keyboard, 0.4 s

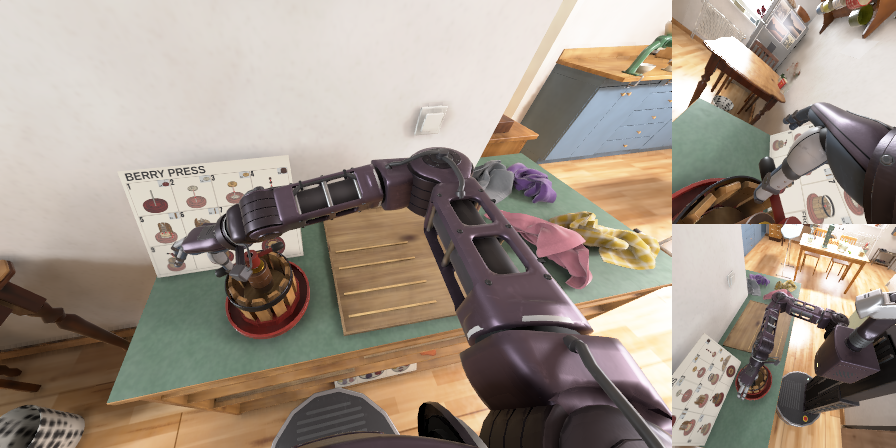R -251 376 236, -30 96 2, -95 -30 9, 81, tips 13 -13 102, 20 89 104, 5 89 105, -8 33 55, -18 33 50. Base. Camera 1385, 0 74 68, 100 0 0

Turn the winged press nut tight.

> d30 f1 w61 thumb 0 2 0
